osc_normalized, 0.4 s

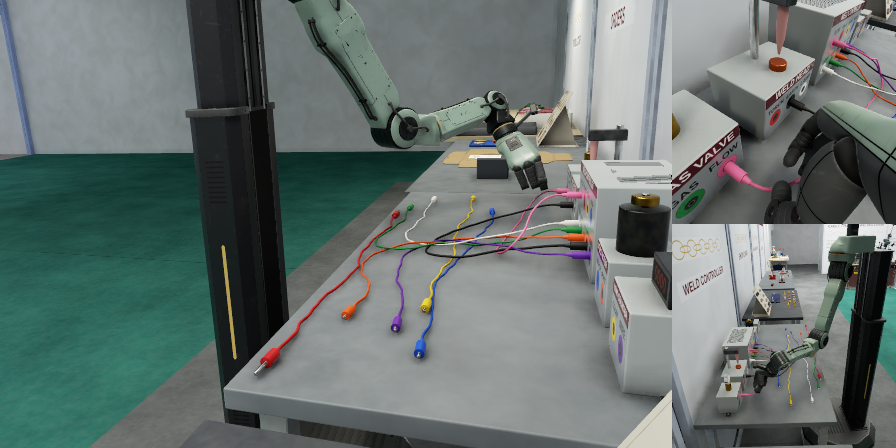R 601 327 54, 40 18 -90, 15 -98 -13, 10, tips 22 36 129, 23 77 131, 8 53 89, -14 48 80. Base. Camera 410 -1217 364, -23 94 -25, 97 23 -5

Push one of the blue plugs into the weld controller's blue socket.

[-0.157, -0.180, 0.000, -0.009, -0.012, 0.456, 0.83, 0.000, 0.000, 0.000, 0.000, 0.000, 0.000, 0.000, 0.000, 0.000, 0.000, 0.000, 0.000, 0.000, 0.000, 0.000]
